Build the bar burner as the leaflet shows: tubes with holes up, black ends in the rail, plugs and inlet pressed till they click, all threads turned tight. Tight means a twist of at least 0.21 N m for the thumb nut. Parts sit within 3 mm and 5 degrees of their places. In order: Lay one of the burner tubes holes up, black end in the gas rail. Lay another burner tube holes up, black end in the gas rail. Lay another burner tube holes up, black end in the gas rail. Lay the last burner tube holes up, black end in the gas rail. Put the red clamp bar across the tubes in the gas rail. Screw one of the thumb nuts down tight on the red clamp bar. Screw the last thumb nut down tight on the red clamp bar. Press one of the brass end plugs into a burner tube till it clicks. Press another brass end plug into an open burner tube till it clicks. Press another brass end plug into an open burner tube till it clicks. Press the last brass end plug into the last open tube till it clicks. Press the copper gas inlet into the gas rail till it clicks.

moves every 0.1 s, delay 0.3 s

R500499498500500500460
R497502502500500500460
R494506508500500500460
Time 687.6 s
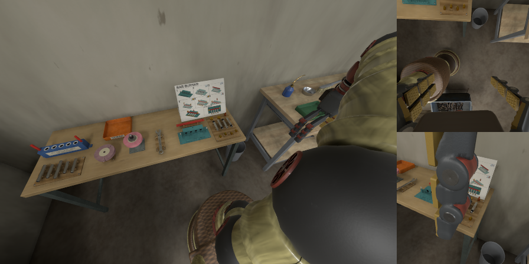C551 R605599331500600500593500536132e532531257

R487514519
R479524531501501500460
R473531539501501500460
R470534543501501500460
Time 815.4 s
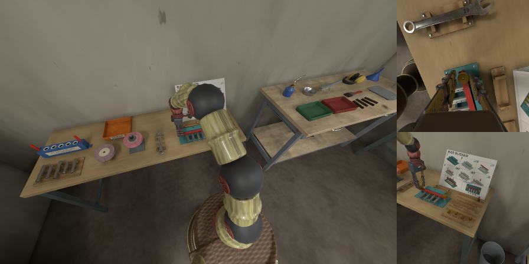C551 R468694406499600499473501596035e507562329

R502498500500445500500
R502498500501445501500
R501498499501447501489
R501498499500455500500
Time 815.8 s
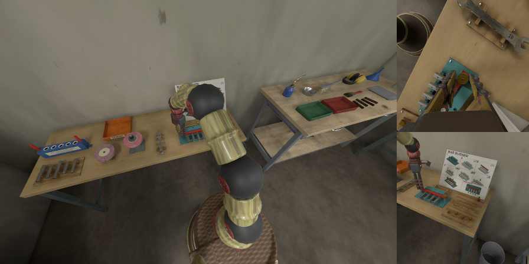C551 R468693406500600499411500545035e507562329

R501499499500465500500
R501499499500480500500
hold
hold
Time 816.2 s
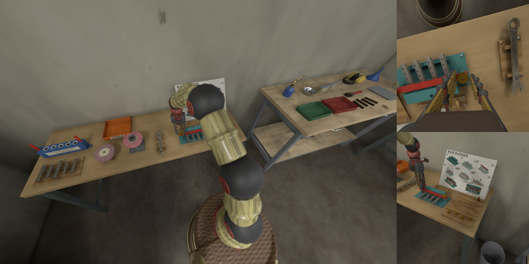C551 R468693406499600499402499479035e507562329

hold
hold
R501498500500500500495
hold
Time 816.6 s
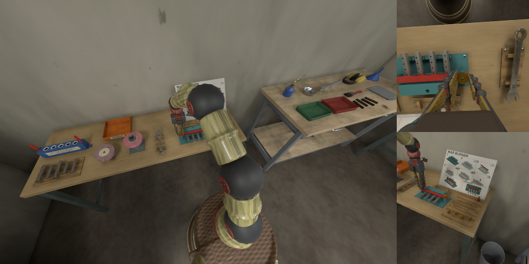C551 R468694406500600499404499474028e507562329

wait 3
R502498501
R503498501
hold
hold
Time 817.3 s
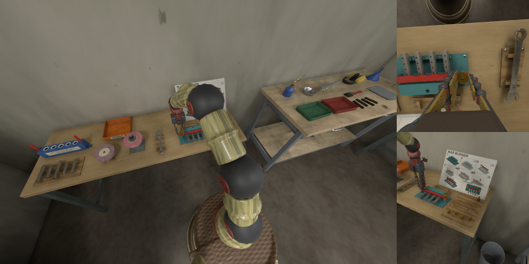C551 R468694406500600499404499473028e507563330

R503498500501514500500
R503498500500528500500
R503498500500541500500
R503498500500551500500
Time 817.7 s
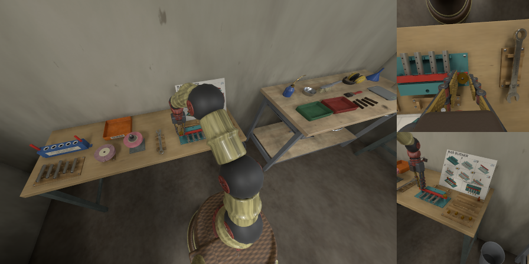C551 R468693406499600499402499481028e508562329

R503498500500555500500
R503498500500556500500
R503498500499556499500
R502498500499556499500
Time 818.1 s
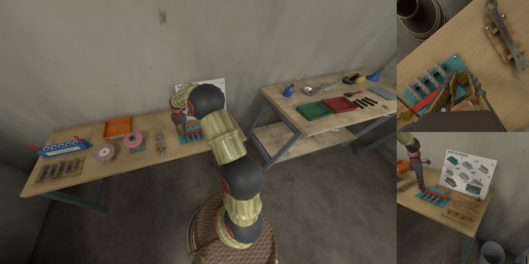C551 R468693406499600499413499549028e508562329

R502498499500555500500
R502497499500555500500
R502497500499556500500
R501497500499556500500
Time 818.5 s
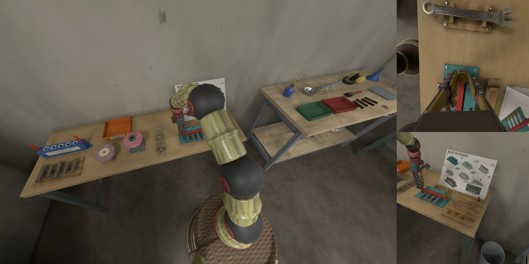C551 R469694406499600500477500597028e508562329

R501497500499555500500
R501497500500555500500
R501497500500555500500
R501497501500555500500
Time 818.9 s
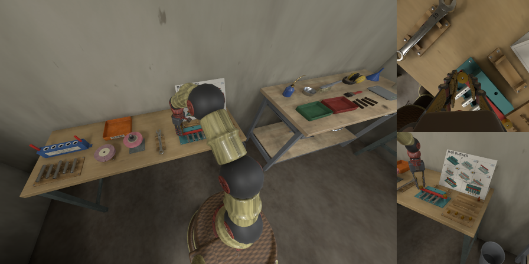C551 R469694406499600499556501583027e507562329

R501497501500555500500
R502497501500555500500
R502497501500555500500
R502497501500555500500
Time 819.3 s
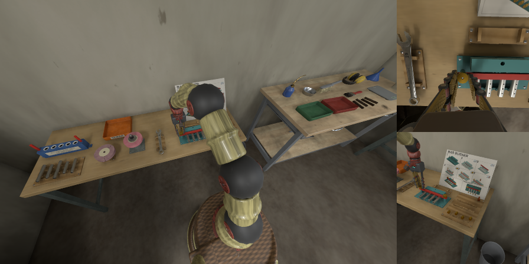C551 R469694406500600499599500514027e507562330

R502497501501555500500
R502497501501555500500
R502497501500555500500
R503497501500556500500
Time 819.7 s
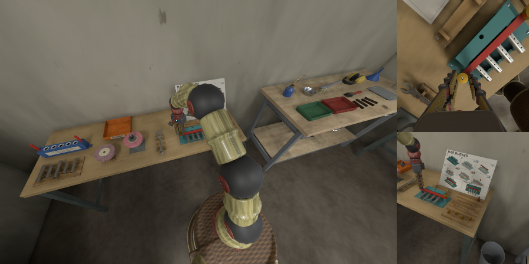C551 R469694406499600499578500437027e508562330

R503497501500556499500
R503497501500555499500
R503497501500555499500
R503497501500553500510
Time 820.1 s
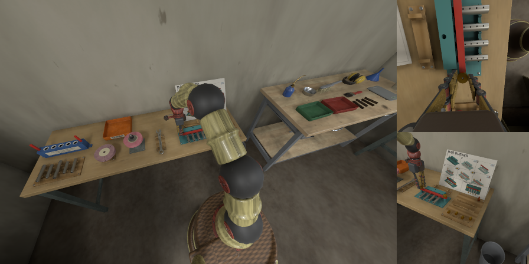C551 R468694406499600499505499400027e508562330

R503497500500545500507
R503497500500535499500
R503497500500520499500
R503497500500504500500
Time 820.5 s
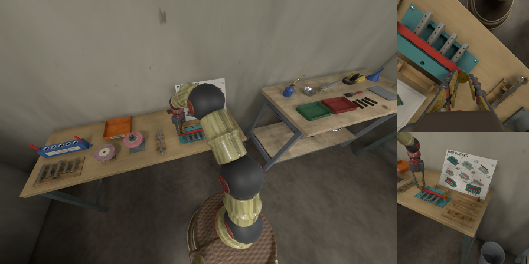C551 R468694406499600500435499424027e508562329

R502498499500487500500
R501499499500473500500
R501499499500460500500
R501498499500451500500
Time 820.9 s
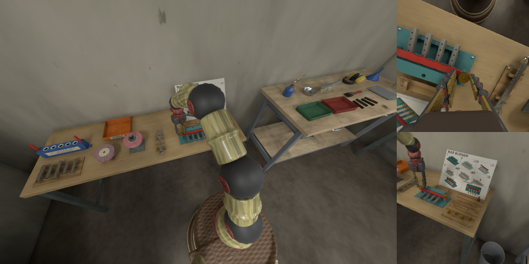C551 R468693406499600500428499431035e507562329

R501498499501447500500
R501498499501446500500
R501498499500445500500
R501498499500445500500
